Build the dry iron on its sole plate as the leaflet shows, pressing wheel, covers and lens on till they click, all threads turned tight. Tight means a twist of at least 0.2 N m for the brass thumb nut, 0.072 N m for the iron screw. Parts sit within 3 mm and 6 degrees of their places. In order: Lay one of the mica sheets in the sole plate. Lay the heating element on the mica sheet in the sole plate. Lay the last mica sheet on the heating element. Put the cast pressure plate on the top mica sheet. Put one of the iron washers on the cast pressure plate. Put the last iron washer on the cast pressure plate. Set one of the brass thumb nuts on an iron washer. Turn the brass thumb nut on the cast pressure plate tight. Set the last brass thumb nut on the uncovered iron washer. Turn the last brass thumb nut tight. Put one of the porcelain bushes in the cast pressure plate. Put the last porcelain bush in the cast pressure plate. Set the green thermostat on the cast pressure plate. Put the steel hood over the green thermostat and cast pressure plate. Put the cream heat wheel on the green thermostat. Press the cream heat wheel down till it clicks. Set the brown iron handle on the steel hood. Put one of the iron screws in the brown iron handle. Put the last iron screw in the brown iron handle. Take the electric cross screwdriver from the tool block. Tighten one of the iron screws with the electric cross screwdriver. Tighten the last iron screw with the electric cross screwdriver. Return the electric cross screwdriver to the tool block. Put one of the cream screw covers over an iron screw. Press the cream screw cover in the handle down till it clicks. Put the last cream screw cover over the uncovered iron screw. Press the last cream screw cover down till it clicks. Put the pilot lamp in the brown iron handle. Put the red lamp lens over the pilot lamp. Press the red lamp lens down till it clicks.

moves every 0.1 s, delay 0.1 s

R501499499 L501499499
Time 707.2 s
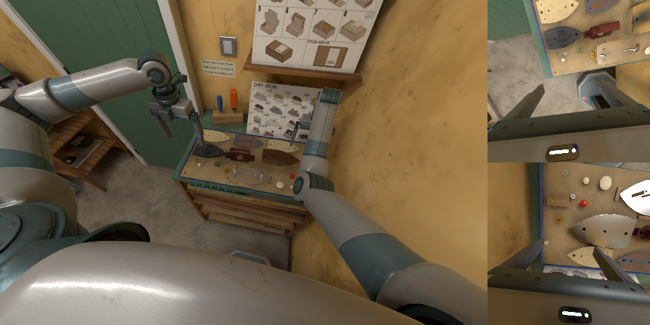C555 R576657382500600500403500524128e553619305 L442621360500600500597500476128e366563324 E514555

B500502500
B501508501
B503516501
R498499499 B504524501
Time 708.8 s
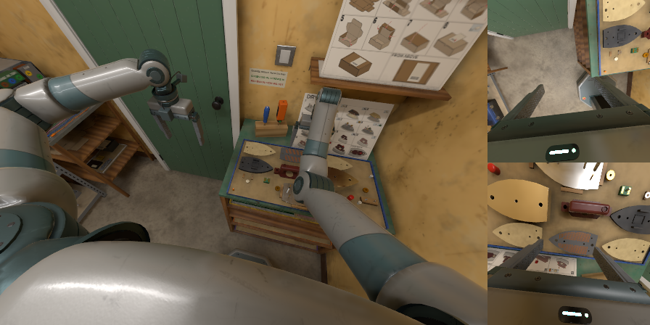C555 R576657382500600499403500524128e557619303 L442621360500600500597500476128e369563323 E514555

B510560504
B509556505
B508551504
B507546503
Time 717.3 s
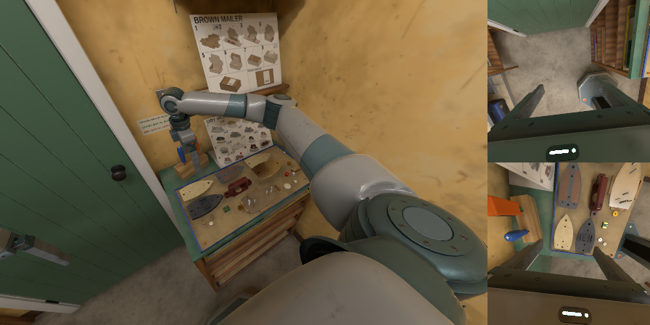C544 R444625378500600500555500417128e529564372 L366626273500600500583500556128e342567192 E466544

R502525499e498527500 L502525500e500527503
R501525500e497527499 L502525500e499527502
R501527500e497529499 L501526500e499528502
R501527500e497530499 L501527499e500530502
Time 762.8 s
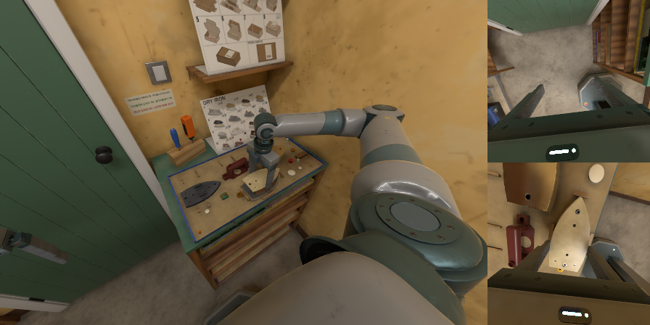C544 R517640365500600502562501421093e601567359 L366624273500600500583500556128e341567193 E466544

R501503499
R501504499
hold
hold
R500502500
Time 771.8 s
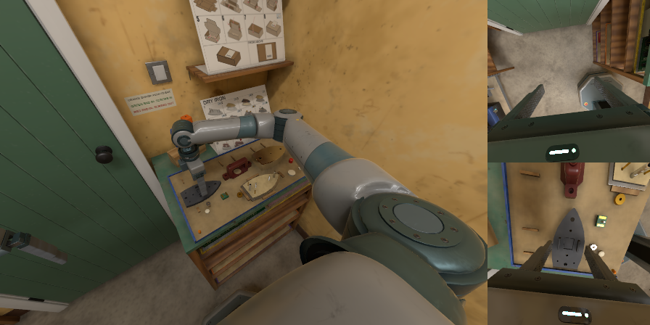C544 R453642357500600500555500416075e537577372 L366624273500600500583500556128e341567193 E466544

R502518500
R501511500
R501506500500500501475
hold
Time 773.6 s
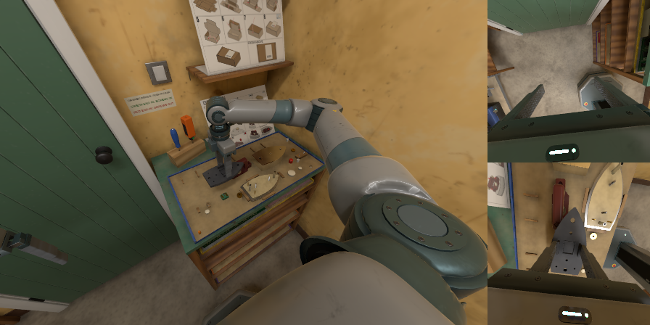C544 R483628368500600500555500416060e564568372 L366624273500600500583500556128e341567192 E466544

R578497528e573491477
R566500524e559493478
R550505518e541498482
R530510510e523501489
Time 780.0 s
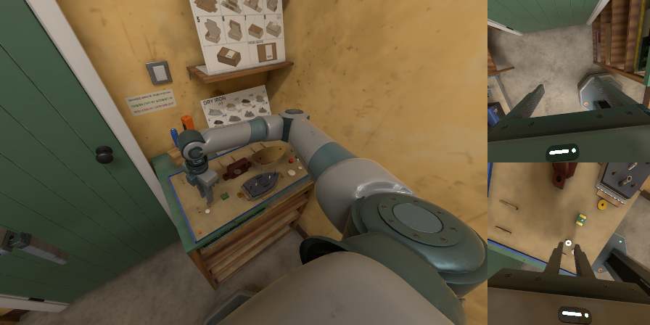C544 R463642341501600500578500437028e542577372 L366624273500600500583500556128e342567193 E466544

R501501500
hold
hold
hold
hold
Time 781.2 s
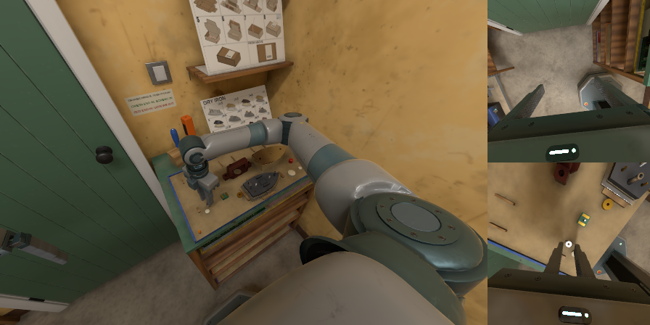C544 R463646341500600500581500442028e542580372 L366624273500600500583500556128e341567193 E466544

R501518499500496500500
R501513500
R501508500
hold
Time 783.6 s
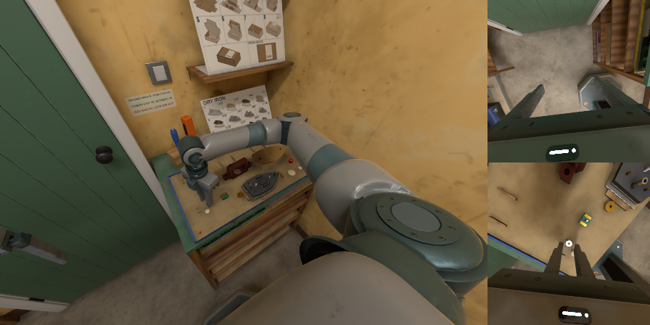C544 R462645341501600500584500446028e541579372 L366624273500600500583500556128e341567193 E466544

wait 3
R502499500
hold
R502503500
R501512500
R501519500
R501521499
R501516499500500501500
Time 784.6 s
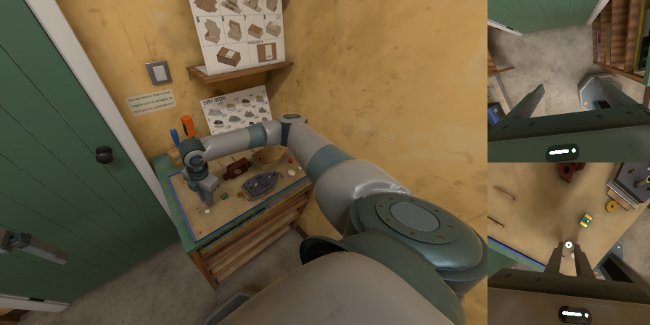C544 R463648341501600500584499446028e542581371 L366624273500600500583500556128e341567193 E466544

R501509499
hold
hold
R501500500500500500487
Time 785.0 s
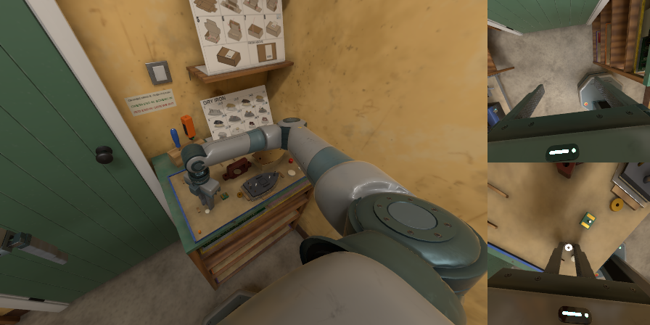C544 R463653341500600500584500446028e542584371 L366624273500600500583500556128e341567193 E466544

hold
hold
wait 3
R502500500500500500510
hold
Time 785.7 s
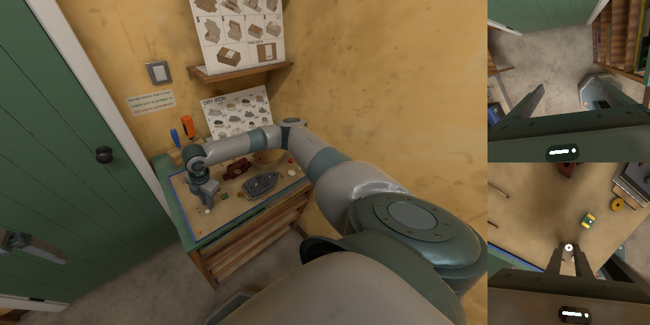C544 R463653341500600500584500446026e542584371 L366624273500600500583500556128e341567193 E466544

R501495500
R502485499e499489503
R501476500
R501472500500500500492
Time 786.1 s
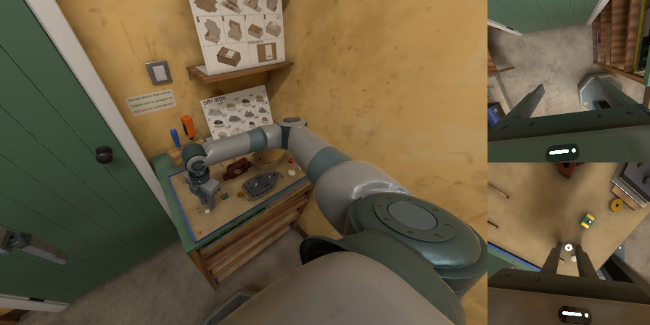C544 R463652341500600500584500446036e542583371 L366624273500600500583500556128e341567193 E466544

R501478500
R501490499
R501500499
hold
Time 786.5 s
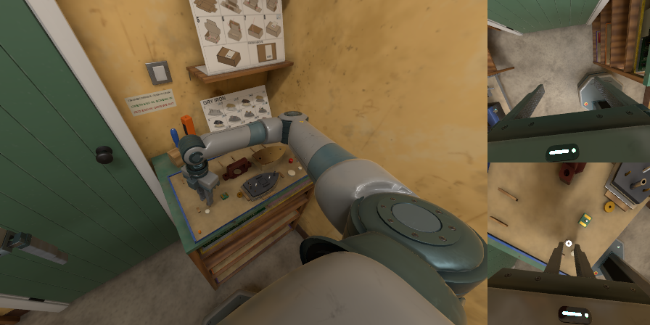C544 R463644341500600500584500446028e542578372 L366624273500600500583500556128e341567193 E466544

hold
hold
hold
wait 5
R501505500
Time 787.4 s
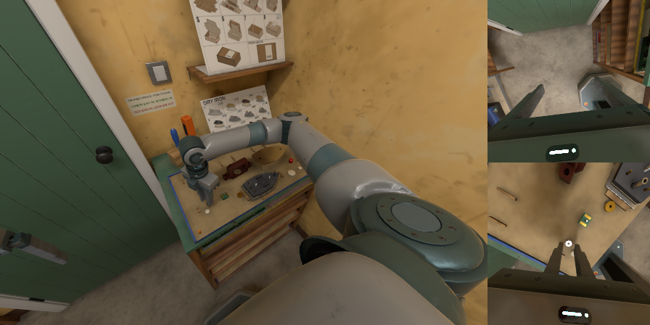C544 R463645341500600500584500446028e542579372 L366624273500600500583500556128e341567193 E466544

R501511500
R501516499
R501517499
R501514499
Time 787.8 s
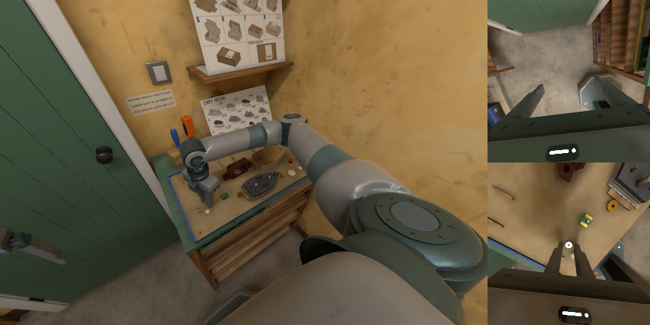C544 R463649341500600500584500446028e542581371 L366624273500600500583500556128e341567193 E466544

R501511500
R501507500
hold
hold
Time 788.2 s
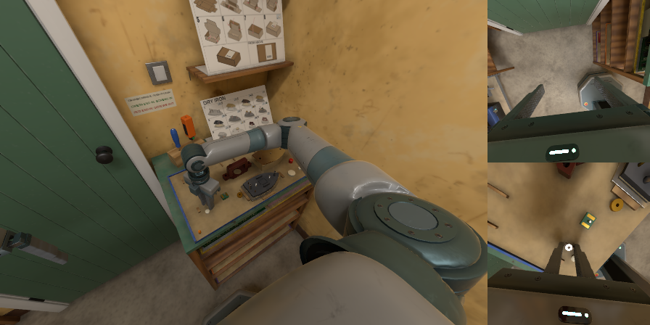C544 R463653341500600500584500446028e542583371 L366624273500600500583500556128e341567193 E466544

R501499499500500500487
hold
hold
hold
hold
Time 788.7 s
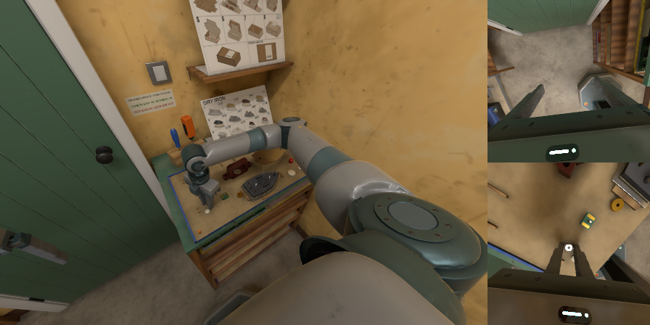C544 R463653341500600500584500446026e542583371 L366624273500600500583500556128e341567193 E466544

hold
R501499499500500500510
hold
R502494500
R502484500
R501476500
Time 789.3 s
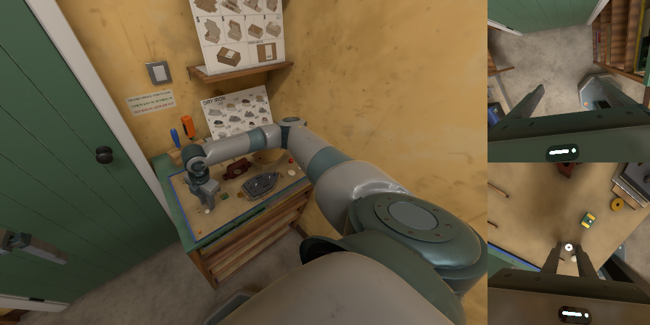C544 R463653341500600500584500446036e542583371 L366624273500600500583500556128e341567193 E466544

R501473500500500500492
R501479500
R501491500
R502500499
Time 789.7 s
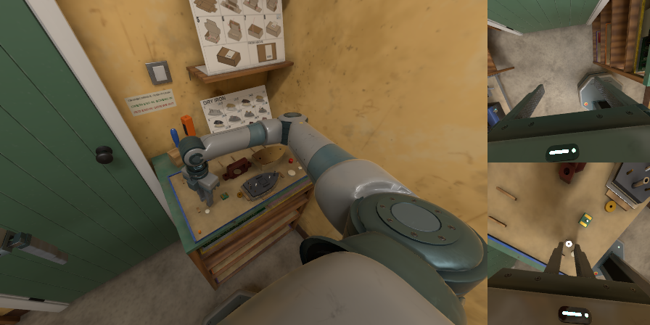C544 R463645341500600500584500446028e542579372 L366624273500600500583500556128e341567193 E466544

R501503500
hold
hold
hold
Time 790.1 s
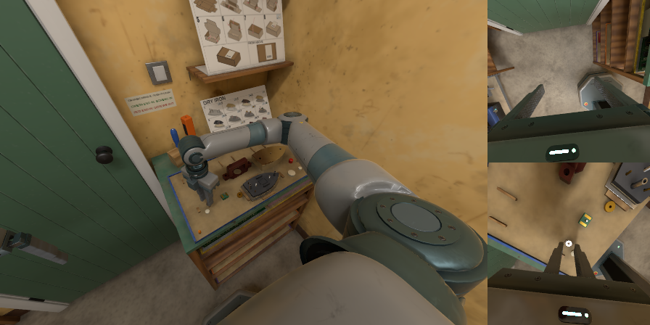C544 R463645341500600500584500446028e542579372 L366624273500600500583500556128e341567193 E466544

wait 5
R502508499
R502517499
R502522499
R501519500
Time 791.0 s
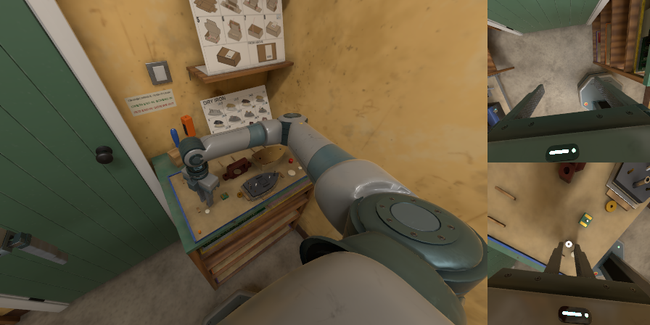C544 R463648341500600500584500446028e542581371 L366624273500600500583500556128e341567193 E466544

R501512500
hold
hold
R501500500500500501487
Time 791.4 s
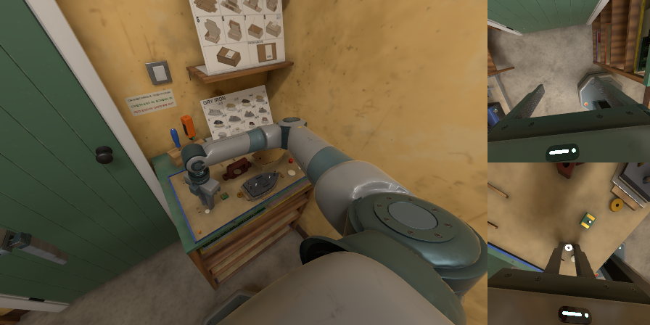C544 R463653341500600500584500446028e542584371 L366624273500600500583500556128e341567193 E466544

hold
R502499499500500500500
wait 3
R502499499500500500510
hold
R502497500
R502493501
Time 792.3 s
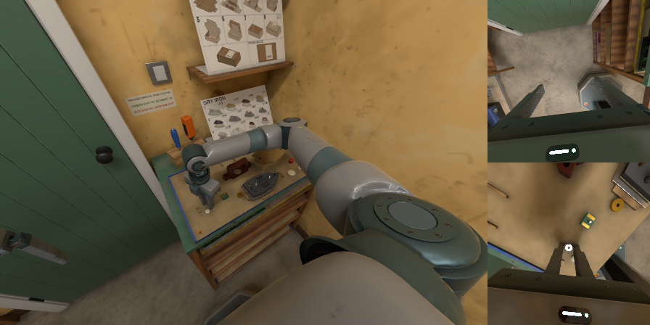C544 R463653341500600500584500446026e543584371 L366624273500600500583500556128e341567193 E466544

R502491502500500500503
R502492502500500500492
hold
hold
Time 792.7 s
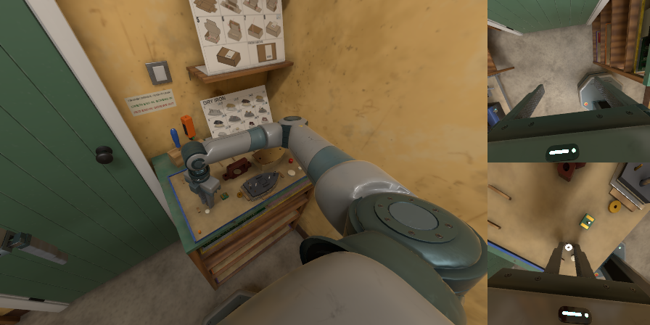C544 R463651341500600500584500446028e543582371 L366624273500600500583500556128e341567193 E466544

R501499500500500500487
hold
hold
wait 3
R501487499
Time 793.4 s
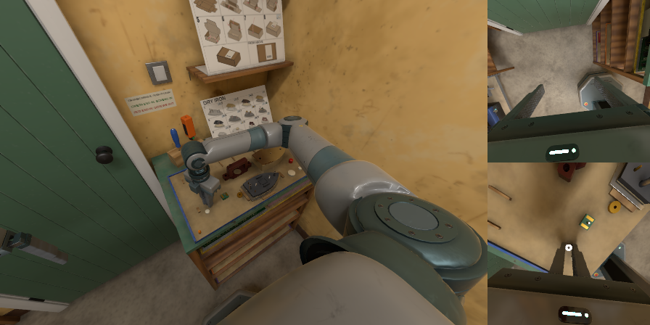C544 R463651341500600500584500446016e543582371 L366624273500600500583500556128e341567193 E466544

R503474500
R510462503500502500500
R522460508500505500500
R541470516500510500500e543477504
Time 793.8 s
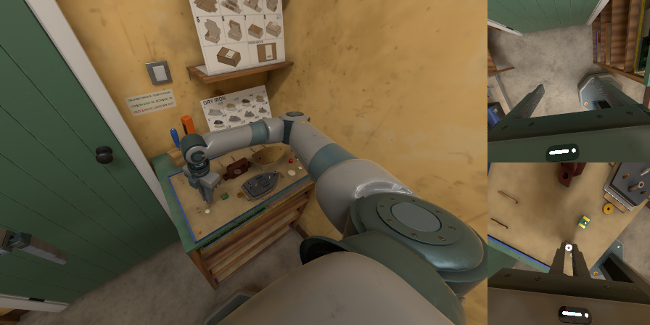C544 R465643342500600500584500445016e543579372 L366624273500600500583500556128e341567193 E466544

R558482523500514500500e565483500
R571494528500516500500
R575498530500517500500
R575499529500517500500
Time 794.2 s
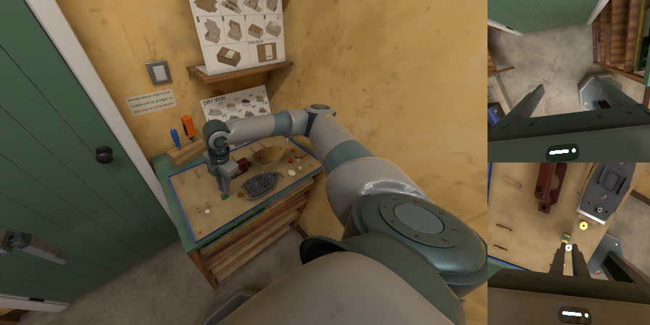C544 R483637350500600500574501433016e561573372 L366624273500600500583500556128e341567193 E466544

R572499528500517500500
R563499524500515499500
R552500520500513499500
R536501513500509499500
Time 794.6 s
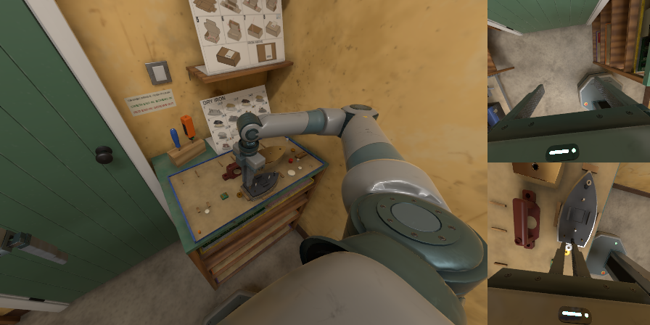C544 R505637359499600500560501420016e588570365 L366624273500600500583500556128e341567193 E466544

R523503508
R511503504
R505501502500501500500
hold
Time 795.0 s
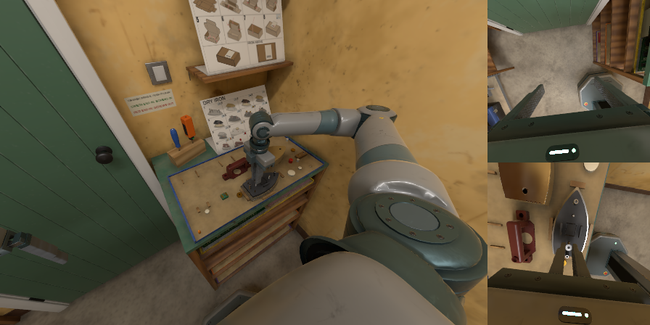C544 R513638362500600500555500417016e598568361 L366624273500600500583500556128e341567193 E466544

hold
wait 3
R499499498
hold
hold
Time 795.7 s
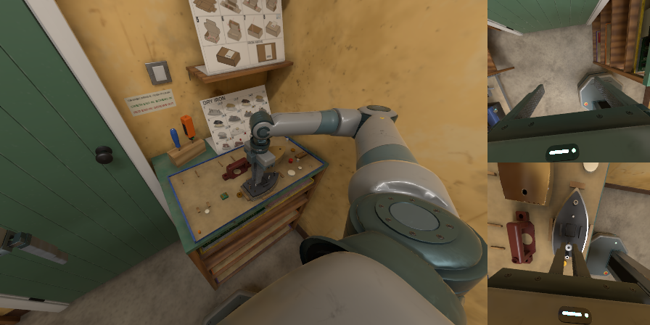C544 R513638362500600500555500416016e598568360 L366624273500600500583500556128e341567193 E466544

hold
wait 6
R501504499
R501508500
R501510500
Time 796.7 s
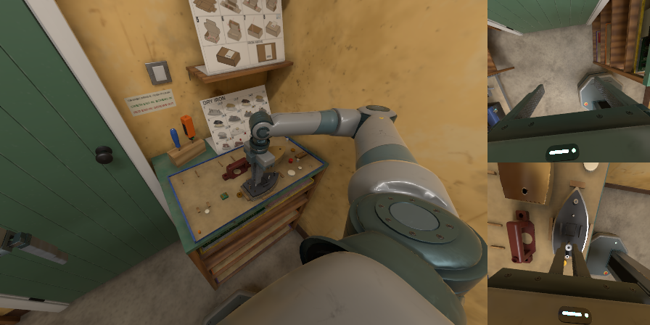C544 R513638362500600500555500416016e598568361 L366624273500600500583500556128e341567193 E466544

R501508500
R501506499
R501504499
R500503499
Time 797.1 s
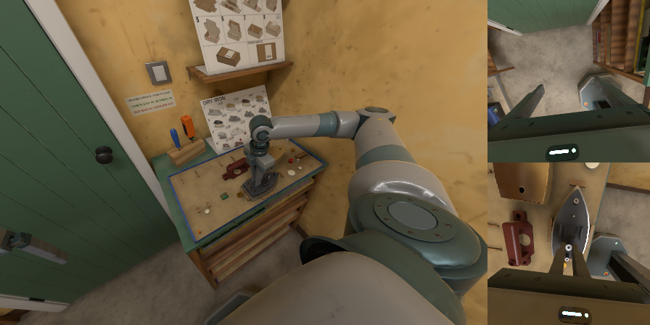C544 R513641362500600500555500416016e598569360 L366624273500600500583500556128e341567193 E466544

R500503499
R500503499
R501503499
hold
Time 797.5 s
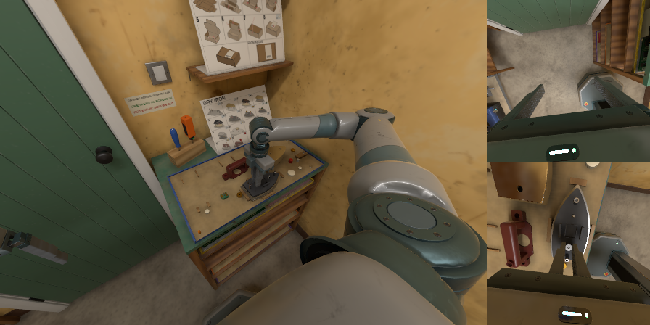C544 R513642362500600500555500416016e598570360 L366624273500600500583500556128e341567193 E466544

hold
hold
R500504499
R500507499
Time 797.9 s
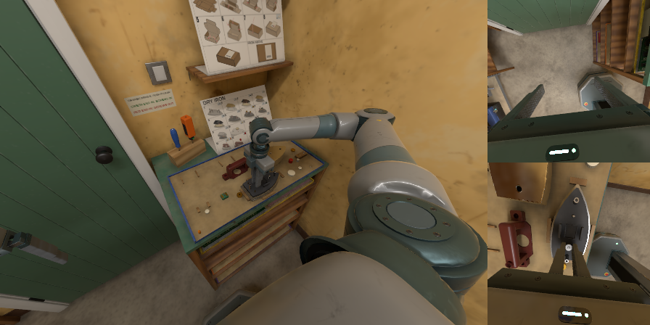C544 R513643362500600500555500416016e598570360 L366624273500600500583500556128e341567193 E466544

R500509499
R501507500500500500505
hold
hold
